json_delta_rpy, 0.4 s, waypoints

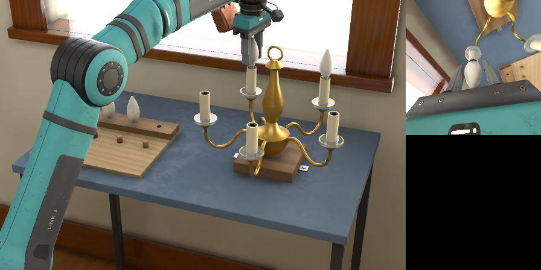R 876 -305 225, 0 0 -100, -96 30 0, 44. Base. Camera -699 -711 912, 82 28 -49, 32 -95 -1

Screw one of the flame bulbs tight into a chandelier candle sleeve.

{"arm": {"position": {"x": 0.4, "y": -0.3, "z": 0.1}, "rotation": {"roll": 0.3, "pitch": 0.2, "yaw": 62.3}}}
